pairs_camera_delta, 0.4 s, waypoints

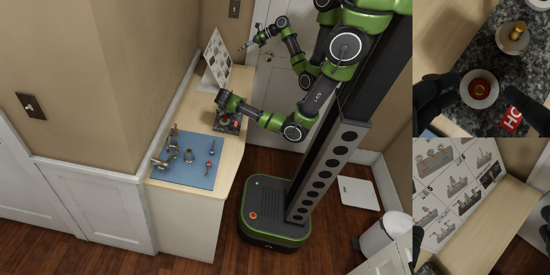R 267 -548 1536, -37 13 92, 85 -34 39, 126, tips 0 -75 146, 12 74 147, -12 74 147. L 109 -122 1392, -19 30 94, 96 -13 23, 50, tips 0 34 146, 12 -33 147, -12 -33 147. Base. Camera 988, 5 -70 -71

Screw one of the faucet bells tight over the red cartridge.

R: position x=+0 y=+0 z=+0 rotation rx=-0.4 ry=+0.3 rz=-0.3 index index_x=+0 index_y=+0 index_z=+0 middle middle_x=+0 middle_y=+0 middle_z=+0 | L: position x=-17 y=-35 z=-65 rotation rx=-3.8 ry=-6.8 rz=+0.1 grip=+1 thumb thumb_x=+0 thumb_y=+1 thumb_z=+0 index index_x=+0 index_y=+0 index_z=+1 middle middle_x=+0 middle_y=+0 middle_z=+1 | base forward=+0 left=+0 turn_left=+0.0
